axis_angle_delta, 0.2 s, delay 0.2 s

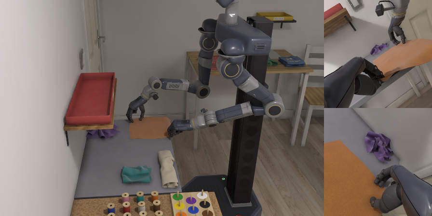R 500 -111 15, 2 0 -100, 97 23 2, 34, tips 15 23 124, 23 71 125, 6 71 125, -10 40 66, -21 39 60. L 314 81 17, 43 -22 -88, -87 15 -46, 0, tips 17 -50 121, 27 -55 126, 6 -48 122, -10 -43 56, -22 -41 51. Base. Camera 515 1616 942, -8 -89 -44, -100 9 0

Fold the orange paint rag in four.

right position: 1.4 0.3 -0.2; rotation: 0.00 -0.09 1.00 2.0; gripper: 3.2; thumb: 0.1 0.1 0.1; index: 0.0 -0.1 0.0; middle: 0.0 -0.1 0.0; ring: 0.0 0.0 0.0; little: 0.0 0.0 0.0
left position: 0.4 -0.2 0.0; rotation: -0.06 -1.00 0.02 0.5; thumb: 0.1 -1.6 -0.9; index: -0.6 1.5 -0.7; middle: -0.1 0.6 -0.3; ring: 0.0 0.0 0.0; little: 0.0 0.0 0.0
base: 0.0 0.0 0.0
